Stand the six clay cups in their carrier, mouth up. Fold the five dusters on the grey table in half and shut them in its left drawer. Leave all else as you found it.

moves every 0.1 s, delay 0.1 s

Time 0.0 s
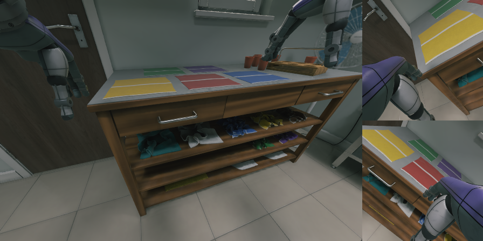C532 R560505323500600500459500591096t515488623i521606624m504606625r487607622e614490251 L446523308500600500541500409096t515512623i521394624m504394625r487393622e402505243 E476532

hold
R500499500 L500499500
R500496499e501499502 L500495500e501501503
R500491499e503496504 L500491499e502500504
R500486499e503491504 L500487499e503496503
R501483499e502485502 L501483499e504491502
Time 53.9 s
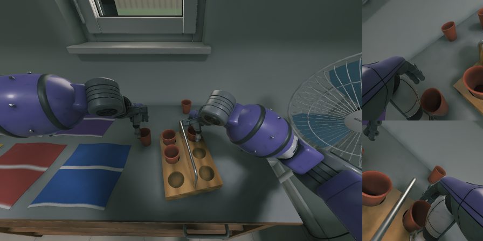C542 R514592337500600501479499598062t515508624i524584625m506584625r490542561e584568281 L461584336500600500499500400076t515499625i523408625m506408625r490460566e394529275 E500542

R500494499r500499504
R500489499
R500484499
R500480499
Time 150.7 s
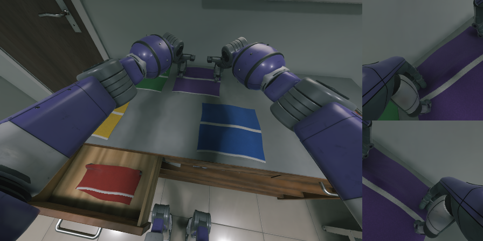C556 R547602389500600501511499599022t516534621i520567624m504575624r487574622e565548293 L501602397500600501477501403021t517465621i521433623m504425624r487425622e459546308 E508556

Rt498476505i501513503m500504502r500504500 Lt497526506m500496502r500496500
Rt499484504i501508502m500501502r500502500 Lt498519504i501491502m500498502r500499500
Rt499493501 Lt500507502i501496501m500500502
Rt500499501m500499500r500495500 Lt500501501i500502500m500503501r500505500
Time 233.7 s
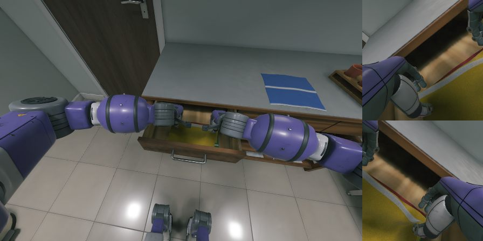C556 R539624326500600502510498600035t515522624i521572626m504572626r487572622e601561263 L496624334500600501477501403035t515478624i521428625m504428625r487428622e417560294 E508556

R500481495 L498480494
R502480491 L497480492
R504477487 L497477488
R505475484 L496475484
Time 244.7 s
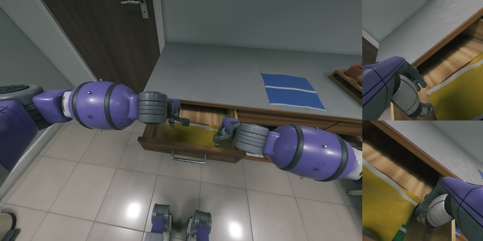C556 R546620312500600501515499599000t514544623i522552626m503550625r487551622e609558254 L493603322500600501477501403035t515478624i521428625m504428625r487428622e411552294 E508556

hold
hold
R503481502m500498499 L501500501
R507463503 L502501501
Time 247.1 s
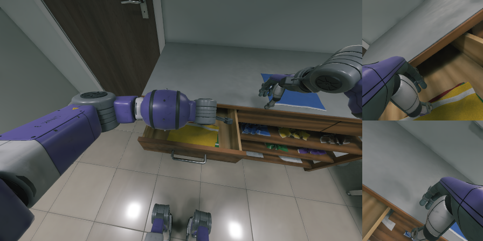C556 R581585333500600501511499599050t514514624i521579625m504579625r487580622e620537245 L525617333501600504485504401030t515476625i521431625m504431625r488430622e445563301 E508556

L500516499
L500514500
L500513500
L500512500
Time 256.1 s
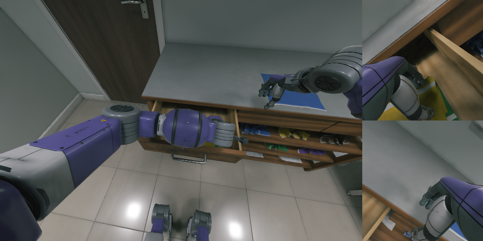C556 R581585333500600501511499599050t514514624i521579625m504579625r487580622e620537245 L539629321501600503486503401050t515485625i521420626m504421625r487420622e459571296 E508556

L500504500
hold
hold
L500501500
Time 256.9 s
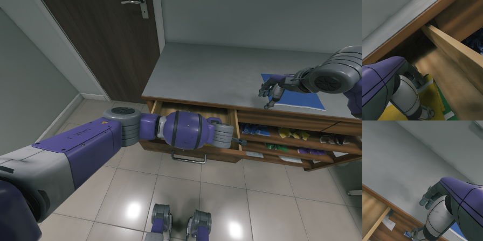C556 R581585333500600501511499599050t514514624i521579625m504579625r487580622e620537245 L539632321501600504486504401050t515485625i521420626m504421625r487420622e460572295 E508556

hold
hold
hold
L500502500
L500504500
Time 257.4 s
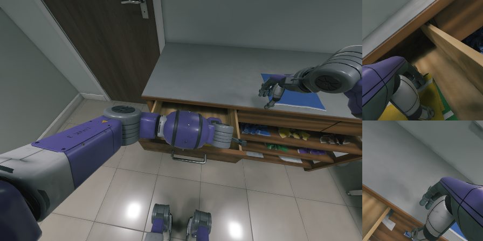C556 R581585333500600501511499599050t514514624i521579625m504579625r487580622e620537245 L539632321501600504486504401050t515485625i521420626m504421625r487420622e460571296 E508556

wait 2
Lt501501500i499500500
hold
Lt501498500i500503500m500503500r500503500
L500501501t501494500m500502500r500506500
L500501502t501483498i500509499m500504499
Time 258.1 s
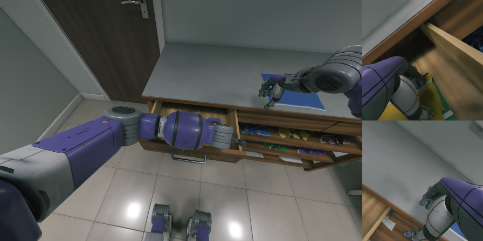C556 R581585333500600501511499599050t514514624i521579625m504579625r487580622e620537245 L539633321501600504485504401048t515485624i521422625m504422625r487422622e460571296 E508556

L500501503t502472493i500515497m500508498r500504500
L500501504t503468490i499518496m500511498r500504500
L501500503t503477491i500515496m500511498r500506500
L501500503t501488496i500510498m500509499r500508500
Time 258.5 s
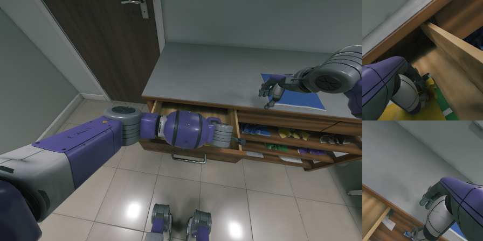C556 R581585333500600501511499599050t514514624i521579625m504579625r487580622e620537245 L539633323501600503486503401005t517455618i520438623m504432623r487428622e460571296 E508556

L501500503t500495499r500507500
L500500503t500496500m500503500r500506500
L500500502t500498500i499507499m500503500r500505500
L500500502t499501502i500504500m500502501r500504500
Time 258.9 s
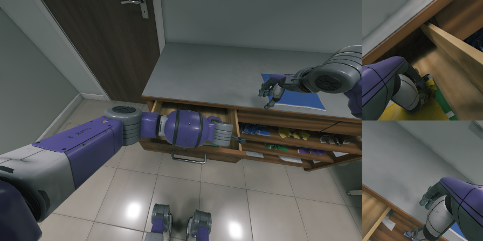C556 R581585333500600501511499599050t514514624i521579625m504579625r487580622e620537245 L539633324501600503486504401002t517455619i521439623m504438623r487437622e460571296 E508556

Lt499504502i500503500r500503500
Lt499505502i500501500r500503500
Lt499505502r500503500
Lt500505502i500499501m500500501
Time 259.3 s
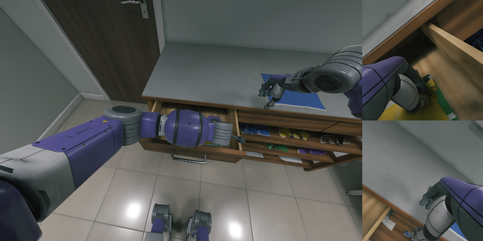C556 R581585333500600501511499599050t514514624i521579625m504579625r487580622e620537245 L539633324501600504486504401005t516460621i521441624m504440624r487441622e460571296 E508556

Lt500504502m500499501
Lt500503501
Lr500501500
Lm500501500
Lt500501501
L500500501
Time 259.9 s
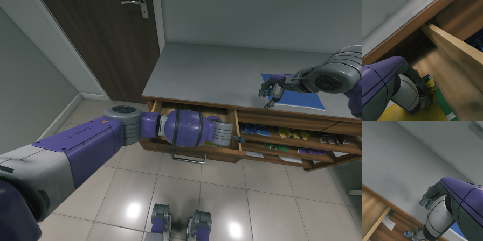C556 R581585333500600501511499599050t514514624i521579625m504579625r487580622e620537245 L539633324501600504486504401010t515464623i521440625m504439625r487444622e460571296 E508556

L500499501t500502501m500499500r500498500
L500499501t500497500i500503500m500505500r500506500
Lt500496500r500506500
Lt500495500i500504500m500505500r500506500
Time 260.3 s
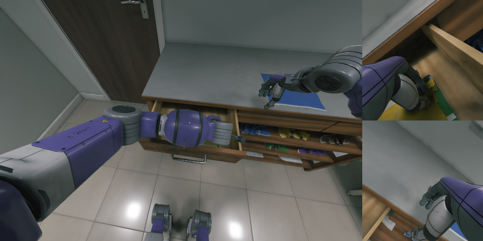C556 R581585333500600501511499599050t514514624i521579625m504579625r487580622e620537245 L539632324501600503486504401007t515464624i521442625m504442625r487446622e460571296 E508556

Lt500496500i500504500m500505500r500506499
Lt500495500i500504500m500505500
Lt500494500i500505500m500506500
Lt500495500i500506500m500507499
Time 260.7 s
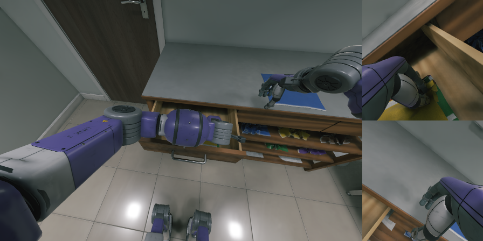C556 R581585333500600501511499599050t514514624i521579625m504579625r487580622e620537245 L539632324501600504486504401003t515462625i521443626m504446627r487453621e460571296 E508556

L500500500t500497499i500508499
Li500509497m501507498
Lt501482494i499511496m501507496
Lt503468488i498515493m501510494
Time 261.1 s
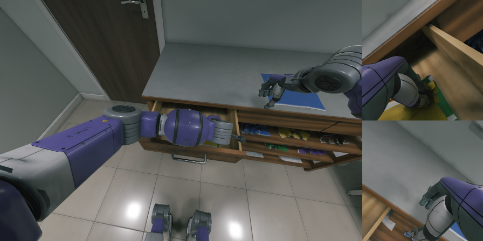C556 R581585333500600501511499599050t514514624i521579625m504579625r487580622e620537245 L539632325501600504486504401002t515465626i522448626m504449627r487453621e460571296 E508556

Lt504459481i497521490m501513492
hold
hold
hold
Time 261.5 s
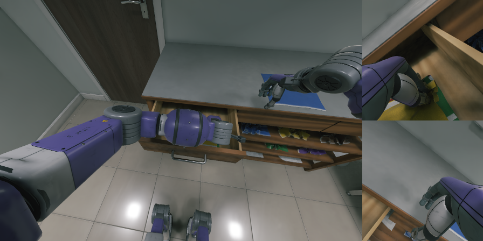C556 R581585333500600501511499599050t514514624i521579625m504579625r487580622e620537245 L539632324501600504486504401000t516462626i523447626m507447628r487453621e460571296 E508556

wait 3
L501496501
L501491501
L500488501
L500487501
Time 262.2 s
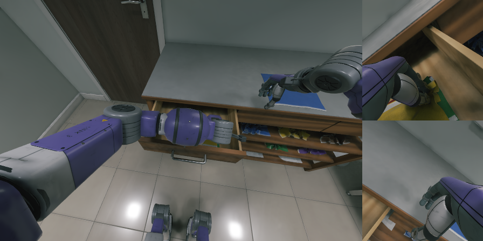C556 R581585333500600501511499599050t514514624i521579625m504579625r487580622e620537245 L539630325501600504485504401000t517462626i523447626m508447628r487453621e460570297 E508556

L500487502
L500488502
L500488501
L500489501e500492505
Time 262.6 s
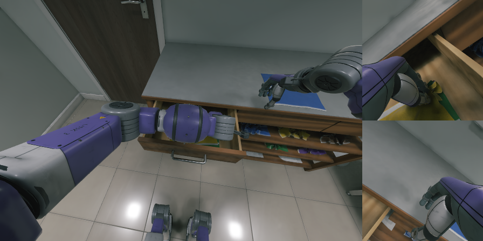C556 R581585333500600501511499599050t514514624i521579625m504579625r487580622e620537245 L539625325501600504486504401000t517462626i523447626m508447628r487453621e460568298 E508556

L500493501
hold
hold
hold
hold
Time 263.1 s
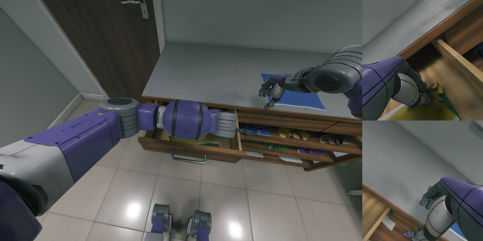C556 R581585333500600501511499599050t514514624i521579625m504579625r487580622e620537245 L539622325501600504486504401000t517462626i523447626m508447628r487453621e460566299 E508556

L500504500
L500508500
L500510500
L500510500
L500510500
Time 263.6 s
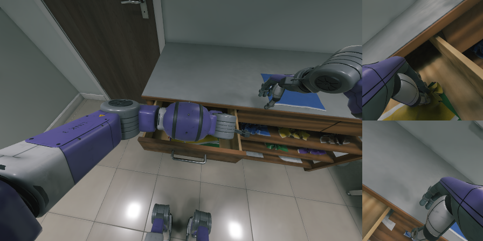C556 R581585333500600501511499599050t514514624i521579625m504579625r487580622e620537245 L539625326501600504486504401000t517462626i523447626m508447628r487453621e460567298 E508556

L500510500
L500509500i496521490
L500509500
Lt501473488i497513494m497509494r500495501
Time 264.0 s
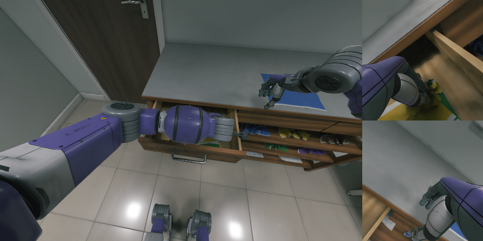C556 R581585333500600501511499599050t514514624i521579625m504579625r487580622e620537245 L539629326501600503486503401000t517462626i523447626m508447628r487453621e460569297 E508556

L500503500t499494496i498498498m497496497r500490501
Lt499510499i499488499m498488499r499482501
Lt500513499i500486499m498488499r500487500
Lt500515500m499489499r501492499
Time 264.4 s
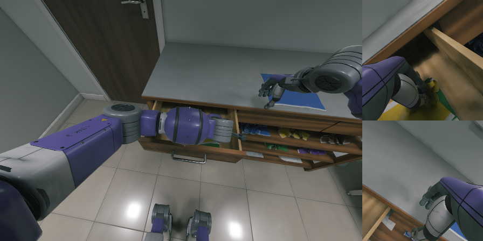C556 R581585333500600501511499599050t514514624i521579625m504579625r487580622e620537245 L539630326501600504486504401005t515462624i521442625m505442626r487443622e460570297 E508556

Lt500506500i500496500m499496499r501495499
Lt500501500m500499500
hold
hold
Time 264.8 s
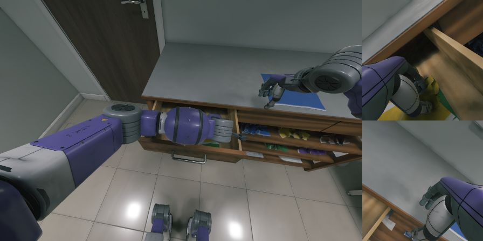C556 R581585333500600501511499599050t514514624i521579625m504579625r487580622e620537245 L539630326501600504486504401027t515475624i521432625m504432625r488433621e460570297 E508556

hold
L500493500
L500486499
L500484499
L500486498t500498500i500502500m500501500r500501500
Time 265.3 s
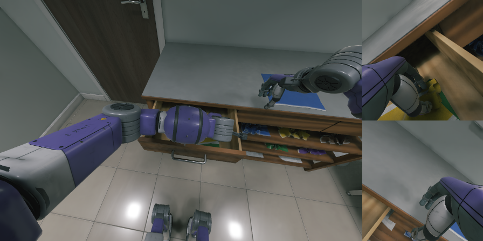C556 R581585333500600501511499599050t514514624i521579625m504579625r487580622e620537245 L539628325501600503486504401027t515474624i521432625m504433625r488432621e460569297 E508556

L501489496t500496500i500501500r500505500e500494504
L502490494t500498500i500501500m500502500r500501500
L503492490t500496499i500502500r500501500
L504493488t501488497i500507499m500504499
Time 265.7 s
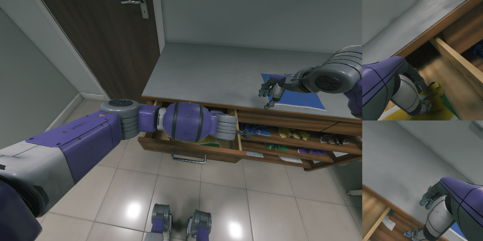C556 R581585333500600501511499599050t514514624i521579625m504579625r487580622e620537245 L540623324501600504486504401023t515471624i521434625m504434625r488435621e460567299 E508556

L503496491t499500500i501500500m500501500
Lt500495499i500503499m500502499
Lt499506502i500498501m500499501
hold
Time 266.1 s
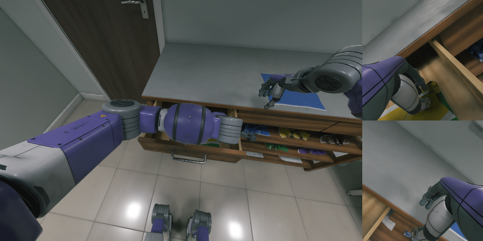C556 R581585333500600501511499599050t514514624i521579625m504579625r487580622e620537245 L541621320501600504486504401015t515466623i521437625m504436625r488435621e461567298 E508556

L500500500500499500500
L500499500500493500500
L501498500500487500500
L502498500500484500500
